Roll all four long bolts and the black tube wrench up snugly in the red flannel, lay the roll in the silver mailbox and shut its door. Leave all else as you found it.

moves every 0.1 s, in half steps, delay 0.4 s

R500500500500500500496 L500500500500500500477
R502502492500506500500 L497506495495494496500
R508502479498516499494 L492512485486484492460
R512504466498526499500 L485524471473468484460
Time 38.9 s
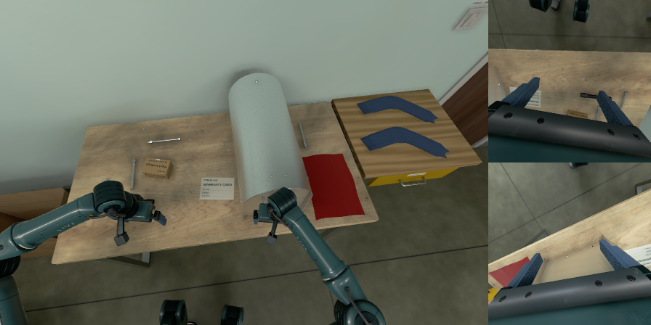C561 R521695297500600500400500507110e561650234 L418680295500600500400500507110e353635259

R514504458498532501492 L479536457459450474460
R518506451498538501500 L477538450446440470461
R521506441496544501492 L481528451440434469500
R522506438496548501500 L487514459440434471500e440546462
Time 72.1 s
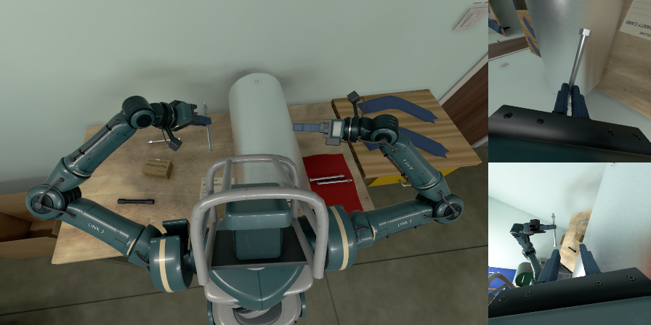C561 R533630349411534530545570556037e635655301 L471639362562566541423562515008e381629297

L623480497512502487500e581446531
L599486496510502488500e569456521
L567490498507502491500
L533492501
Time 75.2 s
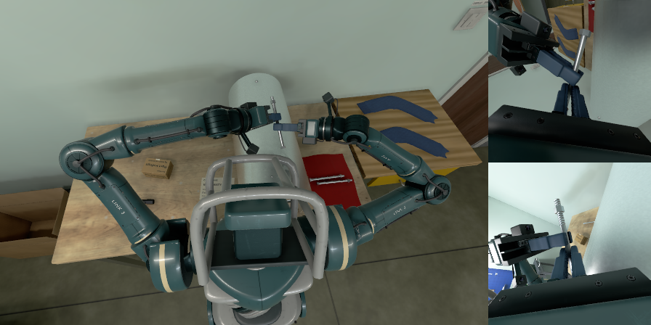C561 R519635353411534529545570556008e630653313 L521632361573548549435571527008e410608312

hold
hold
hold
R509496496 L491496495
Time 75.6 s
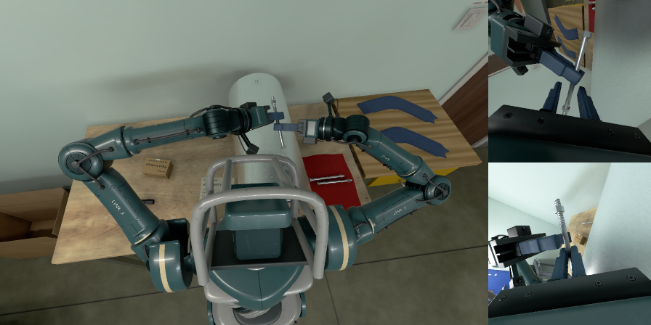C561 R520636354411534530545570555008e630653313 L521631361573548549435571527036e409608311

R527490491 L477486485
R554488486501498496500 L455476477500498500500
R582492481505492491500 L430470476498496499500
R603506481509484484500 L407480497492488500500e437528459
R614524486510476478500 L394498529484478500500e444530463
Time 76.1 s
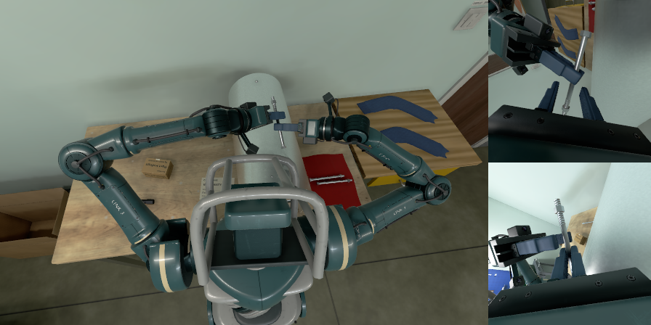C561 R520635354411534530545570556008e631653312 L521631360573548549435571527040e409608311

R619538490514472473500 L387516554479472500500e452532472
R621544492514470471500 L386524566479470502500e460532480
R619546490514470471500 L388524566479468502500e469528483
R617550489515470469500 L390524565479468500500e475524485
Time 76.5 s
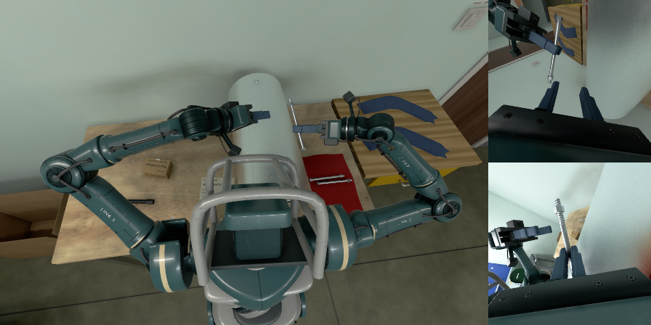C561 R536634350412539526546565560008e635656300 L507626357571549551435572523040e398612305

R615562491515468467500 L389526564477468500500e480520488
R606576492516466465500 L387526564479468502500e485516494
R595592495514464464500 L389524564479470502500e490514499
R582604496517464463500 L389524562479470500500e495510503
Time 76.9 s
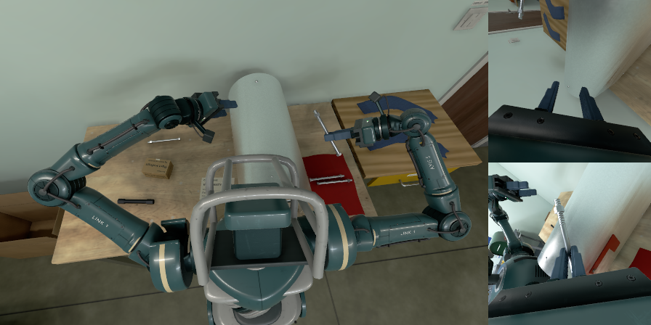C561 R561643348417554513543549576008e637658289 L483630369559557556432573497040e389619300

R568614496517464463500 L389526562479468500500
R551620496517466463500 L389526562479468502500
R538624496516468465500 L390530560477468502500
R528624497515468469500 L392538559477466502500
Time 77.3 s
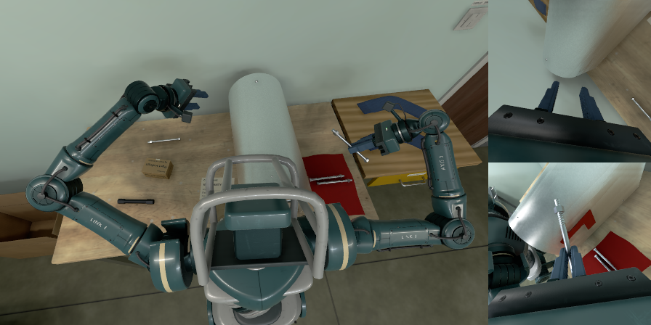C561 R584658347430571501532531590008e637659284 L459635382546567558435570470040e385623298

R517624499514468471500e500502484 L397550556477464502500e519500530
R512622501514470471500e499504489 L404564554475462501500e521502535
R508604500513476475500 L412582548473460501500e522510539
R504574499509482482500 L425596539473460501500e522518541
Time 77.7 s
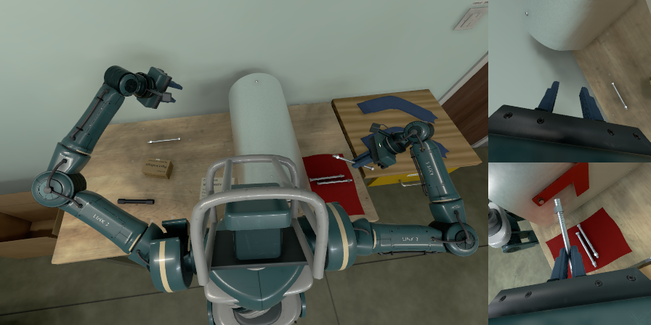C561 R595683346450587495514513598008e637659278 L435642395532577555445563445040e386625302

R502544501505490489500 L438610528473460501500e521524543
R500518500503496497500 L455616521475462501500
R500502500 L471622513477464502500
L484626504477466502500
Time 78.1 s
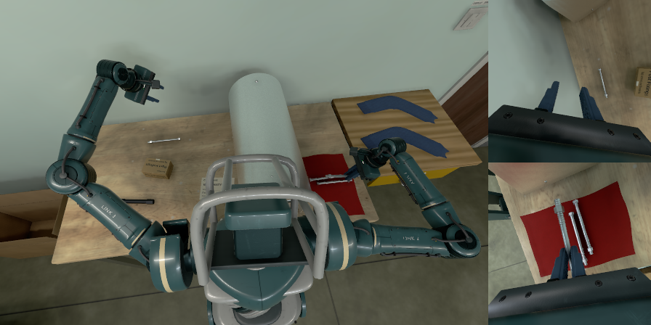C561 R598708346470595496494502600008e637659276 L414655406518587546463550422040e390626309

L492628500477468502500e519540536
L495626496479468500500e522538539
L499608496481472501500
R500500500 L499580496487480501500
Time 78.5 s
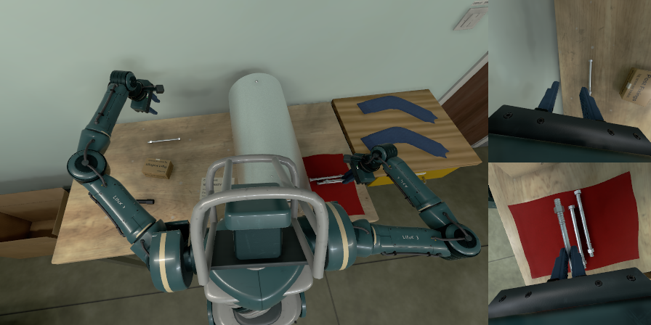C561 R598714346474597497489500599008e637659276 L404679411506595532487533406040e394633318

L501546498494490500500
L498518499498496499500
hold
hold
